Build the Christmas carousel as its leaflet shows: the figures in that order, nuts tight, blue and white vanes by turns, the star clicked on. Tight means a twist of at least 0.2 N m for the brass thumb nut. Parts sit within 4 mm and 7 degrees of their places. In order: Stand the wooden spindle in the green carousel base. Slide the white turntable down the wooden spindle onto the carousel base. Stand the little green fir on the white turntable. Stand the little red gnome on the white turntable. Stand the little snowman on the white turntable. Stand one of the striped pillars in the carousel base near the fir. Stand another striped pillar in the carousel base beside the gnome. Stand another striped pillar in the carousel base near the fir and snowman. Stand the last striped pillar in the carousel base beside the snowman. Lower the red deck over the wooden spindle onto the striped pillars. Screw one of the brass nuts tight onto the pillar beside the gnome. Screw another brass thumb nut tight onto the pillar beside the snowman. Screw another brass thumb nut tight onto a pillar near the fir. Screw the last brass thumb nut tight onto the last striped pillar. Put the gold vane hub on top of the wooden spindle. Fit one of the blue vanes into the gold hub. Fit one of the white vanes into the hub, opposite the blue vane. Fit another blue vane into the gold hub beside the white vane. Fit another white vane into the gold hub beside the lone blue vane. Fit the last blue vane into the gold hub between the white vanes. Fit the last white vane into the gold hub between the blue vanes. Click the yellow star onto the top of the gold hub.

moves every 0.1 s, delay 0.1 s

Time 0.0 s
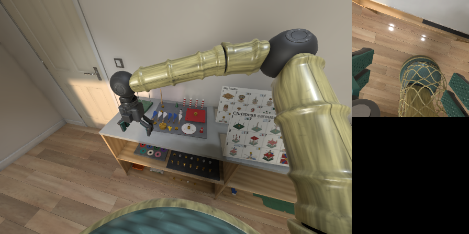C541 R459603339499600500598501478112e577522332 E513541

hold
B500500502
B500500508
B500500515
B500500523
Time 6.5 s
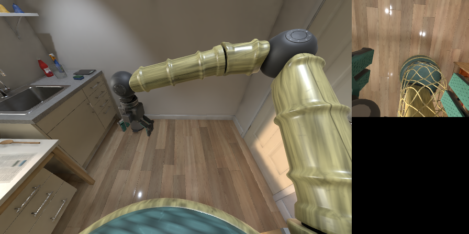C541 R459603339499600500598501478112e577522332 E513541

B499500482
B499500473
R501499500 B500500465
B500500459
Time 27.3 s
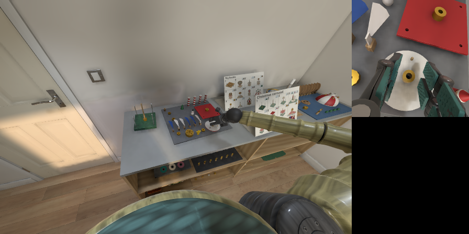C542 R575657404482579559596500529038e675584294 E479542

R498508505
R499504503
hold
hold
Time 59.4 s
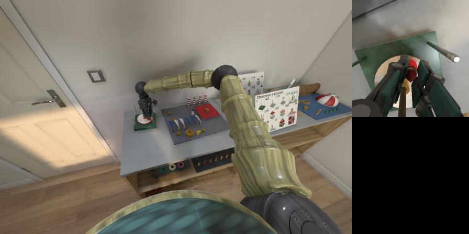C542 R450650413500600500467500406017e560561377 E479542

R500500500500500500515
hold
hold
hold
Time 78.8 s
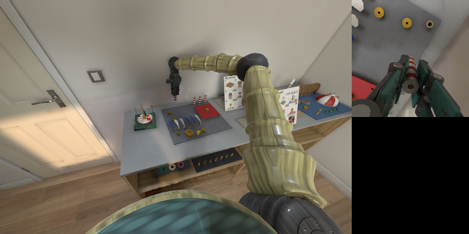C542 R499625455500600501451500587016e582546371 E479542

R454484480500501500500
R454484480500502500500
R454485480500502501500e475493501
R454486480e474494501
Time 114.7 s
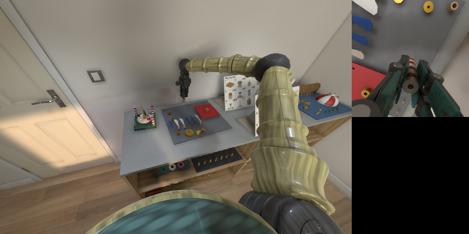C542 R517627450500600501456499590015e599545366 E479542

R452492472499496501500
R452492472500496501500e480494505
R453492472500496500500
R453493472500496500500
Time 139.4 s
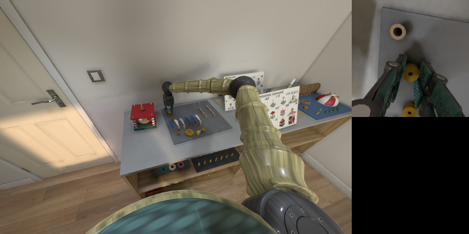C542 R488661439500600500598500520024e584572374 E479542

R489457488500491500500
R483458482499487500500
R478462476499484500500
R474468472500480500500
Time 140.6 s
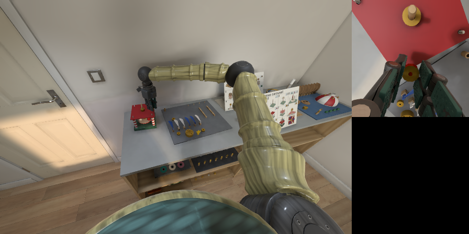C542 R460626408501600500555499583024e574556375 E479542

R496509496499497501500
R499506499500499501500
hold
hold
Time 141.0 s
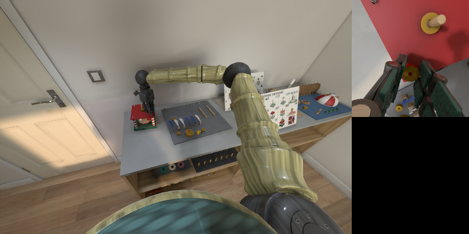C542 R457630405500600500549500587024e572557375 E479542

R503500497
R506502496
R507503496
R506503497
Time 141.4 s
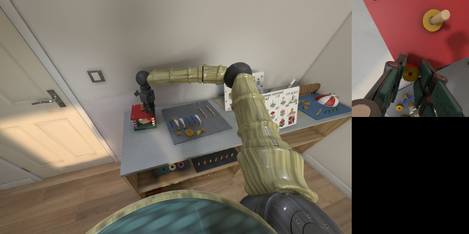C542 R458630404500600500548500587024e574557375 E479542

R503504498
R501506499
R500507500
R500506500
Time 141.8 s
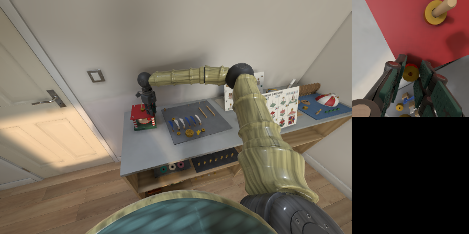C542 R460632403500600500549500587024e576558375 E479542

R500503499
hold
hold
R500500499500513500500
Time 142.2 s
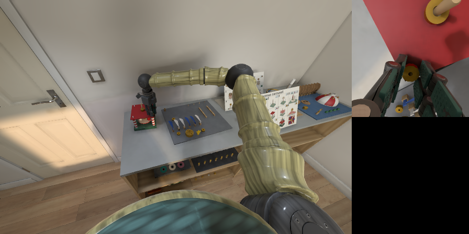C542 R460634403500600500549500587024e576559375 E479542

R500500499500528500500
R500500499501540500500
R500500499501547500500
R500500500500550500500e497497500
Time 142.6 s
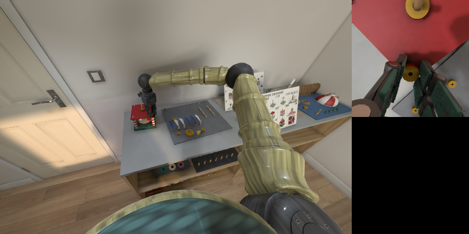C542 R460634403499600500583500556024e575557375 E479542

R500500500500551499500
R500500500500551500500
R500500500501552500500
R500500500501552499500e498494499
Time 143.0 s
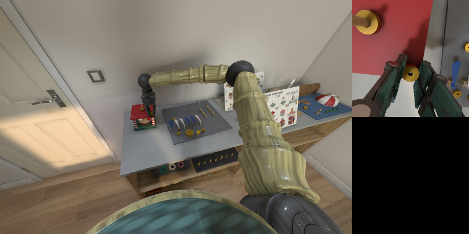C542 R460634403499600500600501493024e575555375 E479542

R500500500500551500500
R500500500500551500500
R500500499500551499500
R501500499501551499500
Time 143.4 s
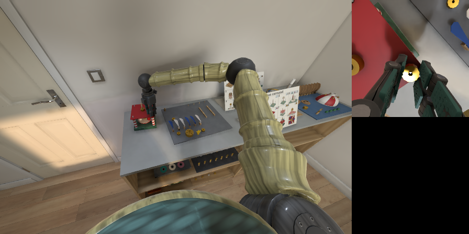C542 R460633403499600500565500424024e574552374 E479542

R501500499501550500500e499494499
R501500499500551500500
R501500499500551500500
R501500499500551499500
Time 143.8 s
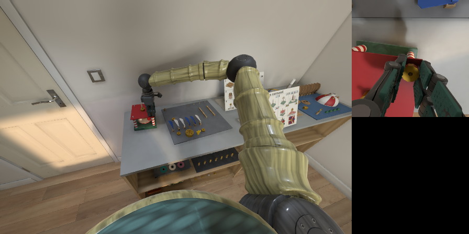C542 R460634403499600500494500400024e573549374 E479542

R501500499500551499500
R501500499501551499500
R501500499501550499500e497491498
R501500499500551500500
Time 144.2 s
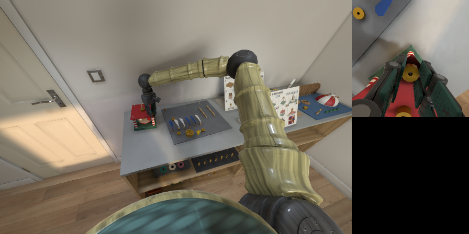C542 R460634404499600500425499433024e572544373 E479542

R501500499500551500500
R501500499500551499500
R500500499500551499500
R500500499501551499500
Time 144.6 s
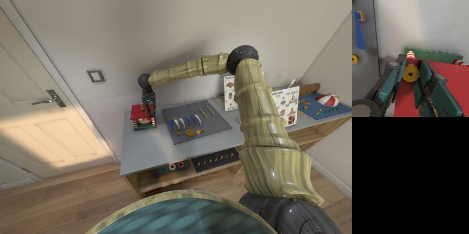C542 R460634404499600500400499504023e570540372 E479542

R501500499500551499500e494489497
R501500499500551499500
R501500499500551499500
R500500499500550499500
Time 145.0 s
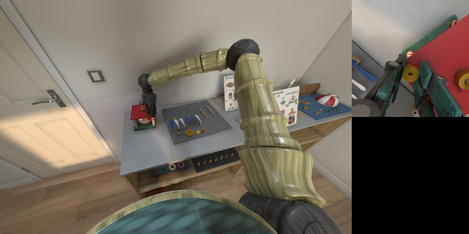C542 R460634404499600500432499573023e568534370 E479542

R500500499500545499500
R500500499500537499510e494491497
R500500500500523499500
R500500500500509500500
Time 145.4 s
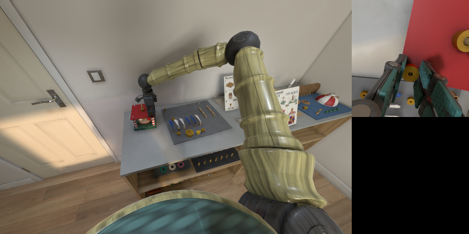C542 R460634403500600500497500600031e564528368 E479542

R500499500500502500500
R500499499
R499500499500490500500
R499500500500476500500
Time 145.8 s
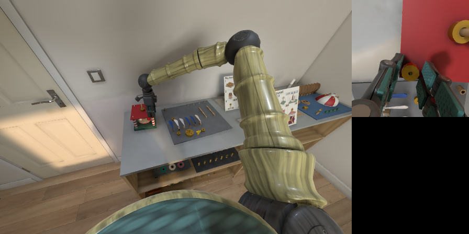C542 R460634403500600500501500600034e564528368 E479542

R500500500500464500500
R500500500500454500500
R500500500500449500500
R500500499500448500500
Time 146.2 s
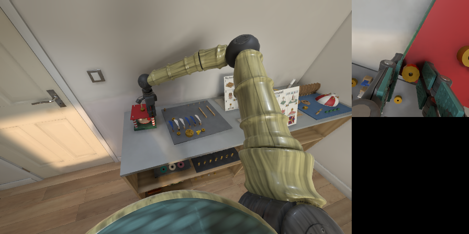C542 R460634403500600500452500588034e566532370 E479542

R500500499500448500500e508515504
R500500500499448500500
R500500500499448500500
R499499500500448500500
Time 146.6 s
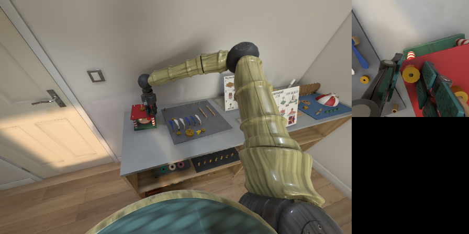C542 R460634403500600500404500527034e569538371 E479542

R499500499500448500500
R500500500500448500500
R500500500499448500500e505513503
R500501499499448500500
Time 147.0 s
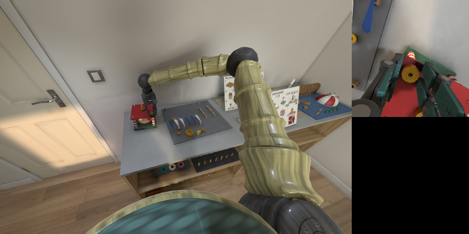C542 R460634403499600500419500442034e572544373 E479542

R500500500500448500500
R499500500500449500500
R499500499500450500500
R500500499500451500500e503510502
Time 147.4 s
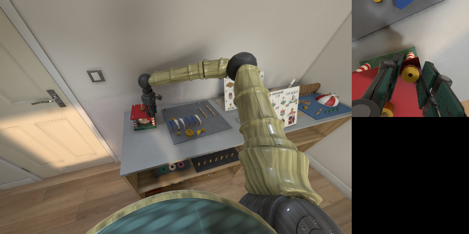C542 R460634403500600500474500403034e573547373 E479542

R500500500499450500500
R500500500499450500500
R499500500500451500500
R499499499500451500500
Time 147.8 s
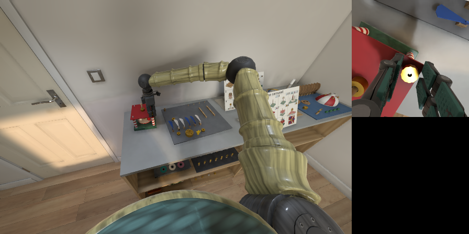C542 R460634403499600500547500412034e574551374 E479542

R500500499500450500500e501510502
R500500500500450500500
R500500500499450500500
R500500500500451499500
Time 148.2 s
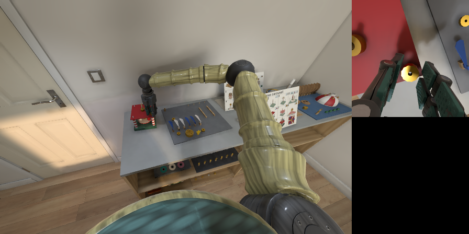C542 R460634403499600500595501469034e575555375 E479542

R500500499500451500500
R499500499499450500500
R500500500499450500500e502509501
R499500500500451500500
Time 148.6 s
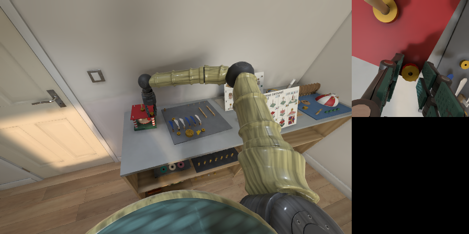C542 R460634403500600500591500542034e575557375 E479542

R500500500500456500500
R499499499500463500500
R500500499500476500500
hold
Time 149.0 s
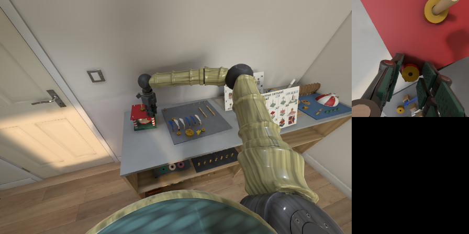C542 R460634403500600500545500589034e575559375 E479542

R500500500
R499500500500500500466
hold
hold
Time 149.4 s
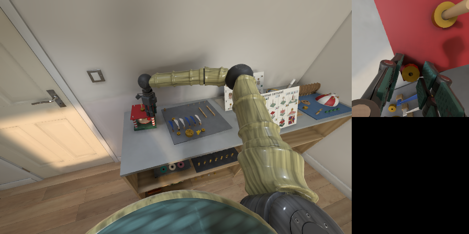C542 R460634403500600500537500593031e575559375 E479542

hold
hold
hold
R500499499500514500500
R500499499500528500500
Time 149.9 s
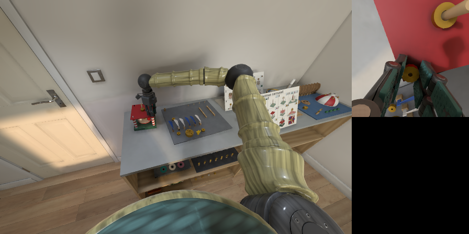C542 R460634403500600500540500592024e575559375 E479542

R500499499501539500500e499498500
R500499499501546500500
R500499499500549500500
R500499499500550499500
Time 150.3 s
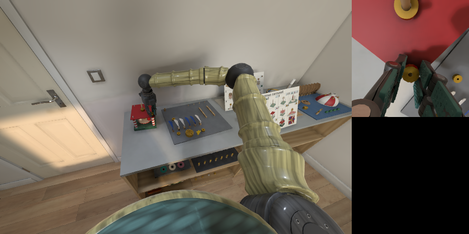C542 R460634403499600500586500551023e575558375 E479542

R500499499500550499500
R500499499501550500500e500495499
R500499499501550500500
R500499499500550499500
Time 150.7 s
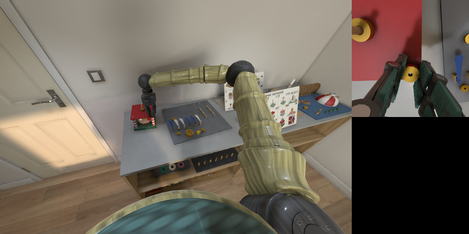C542 R460634403499600500598501478023e575555375 E479542

R500499499500550499500
R500499499500550500500
R500500499500550500500e499495499
R500500499500549499500
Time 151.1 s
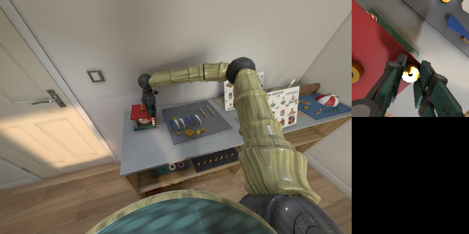C542 R460634403499600500555500417023e574552374 E479542

R500499499500549500500
R500500499501550500500
R500500499501550499500
R500500499500550499500e498493499
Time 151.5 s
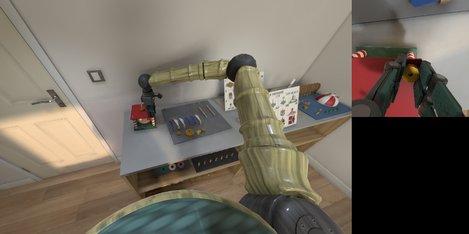C542 R460634403499600500483500401023e573548374 E479542

R500500499501551500500
R500499499501552500500
R500499499500552500500
R500499499500552499500
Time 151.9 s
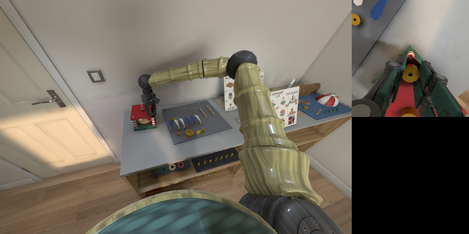C542 R460635403499600500419499442023e572545373 E479542

R500499499500552499500e495491498
R500499500500552500500
R501499500501552499500
R501499500501552499500
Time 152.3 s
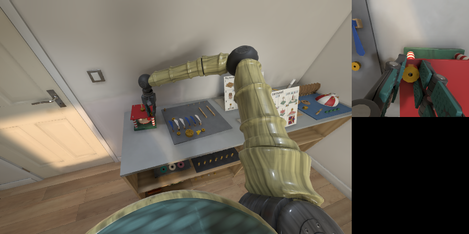C542 R460634403499600500401499517023e570541372 E479542

R500499500500552500500
R500499500500553499500
R500499500501553499500e493487496
R500499499501551499500e489479493
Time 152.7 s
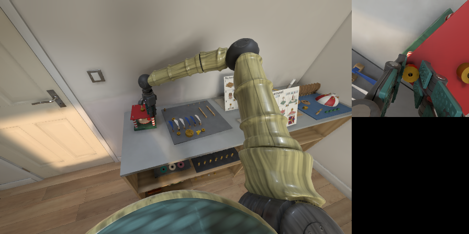C542 R460634403499600500444499583023e567534370 E479542

R501499500500543499500e483471490
R501499500500534499510
R501499500501519499500
hold
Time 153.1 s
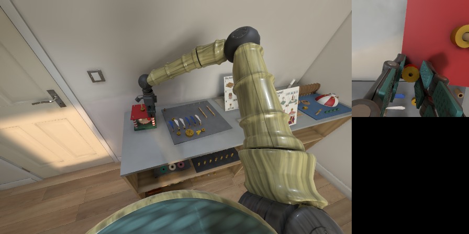C542 R460634404500600500499500600033e563526367 E479542

R500500500500501500500
R499500499500498500500
R499500499500486500500
R500500500500473500500
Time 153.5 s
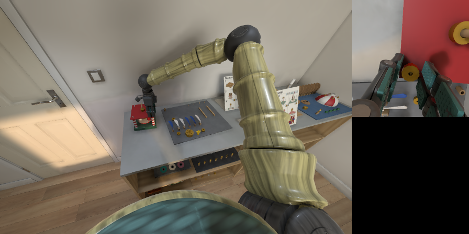C542 R460634403500600501497499600034e562525367 E479542

R500500500500460500500
R500500500499452500500
R500500500499449499500
R499500500500448500500
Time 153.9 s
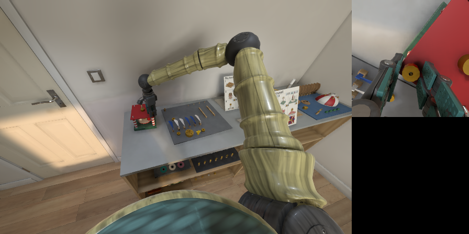C542 R460635403500600500431500573034e566531369 E479542

R499499500500448500500
R500500499500448500500
R500500499500448500500e508515504
R500500499499448500500
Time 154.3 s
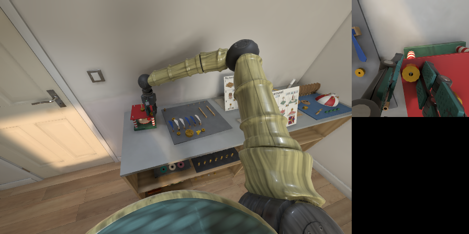C542 R460634403500600501401500512034e568535371 E479542

R500501500499448500500
R499500500500448500500
R499500499500448500500
R500500500499448500500
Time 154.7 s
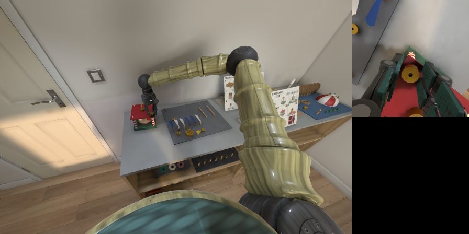C542 R460634403500600501422500437034e571541372 E479542

R500500500499448500500
R500500500500448500500e505513503
R499499499500448500500
R500500499499449500500
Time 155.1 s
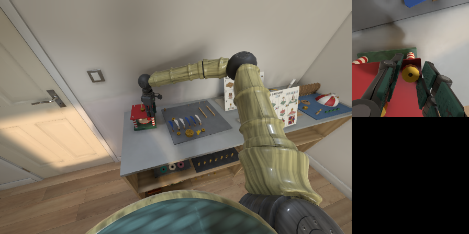C542 R460634403500600500490500400034e572546373 E479542

R499500500500450500500
R500500500500451500500
R500500499499451500500
R500500499499450500500
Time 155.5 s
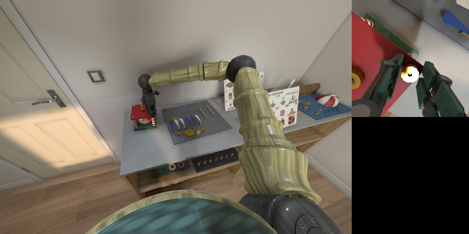C542 R460634403500600500561500421034e573550374 E479542

R499500500500450500500e501511502
R499500500500451500500
R500501500500451500500
R500499500500450500500
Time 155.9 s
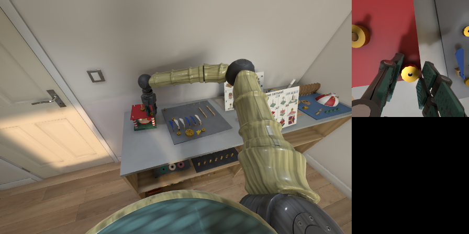C542 R460634403500600500599500485034e574554375 E479542

R500499499500450500500
R500500499500450500500
R500501500500451499500
R500500500499452499500e501507501
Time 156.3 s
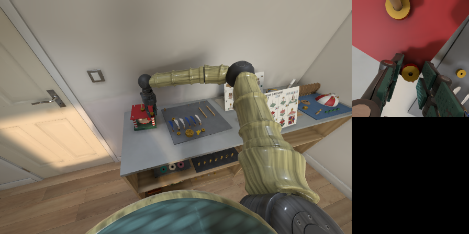C542 R460634403500600501582500557034e575556375 E479542

R499499500499458500500
R499500500500468500500
R500500499500483500500
R500500499500495500500
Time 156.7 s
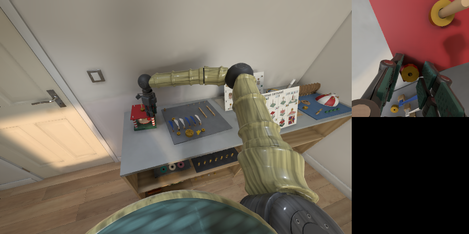C542 R460634403500600500538500593034e575558375 E479542

hold
R499499500500500500466
hold
hold
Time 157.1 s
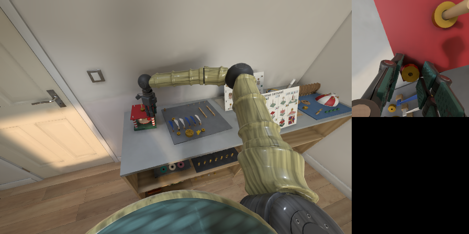C542 R460634403500600500537500593027e575558375 E479542

R500500499
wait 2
R500500499500514500500
R500500499500528500500
R500500499501539500500e499499500
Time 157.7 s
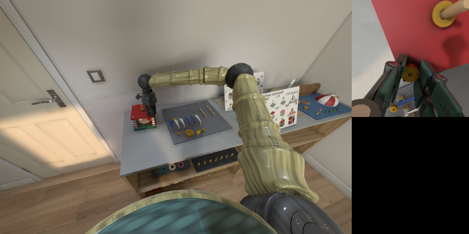C542 R460634403500600500545500589024e575558375 E479542

R500500499501547500500
R500500499500550500500
R500500499500550500500
R500500499500550500500
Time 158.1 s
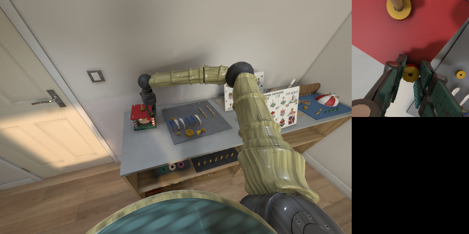C542 R460634403500600500590500543024e575556375 E479542

R500500499500550500500
R500500499501550500500
R500500499501550499500e498494499
R500500499500550499500
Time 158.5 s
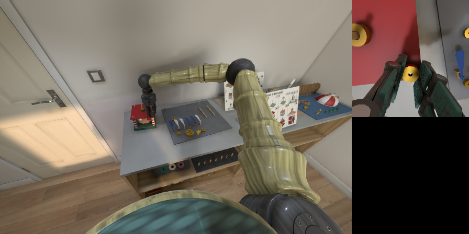C542 R460634403499600500595501469024e574552374 E479542

R500500500500550500500
R500500499500550500500
R500500499500550500500
R500500499500550500500e498494499
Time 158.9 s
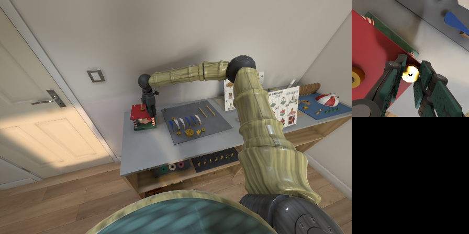C542 R460634404499600500548500412024e573549374 E479542

R500500499501551500500
R500500499501552500500
R500500499500552500500
R500500499500552500500
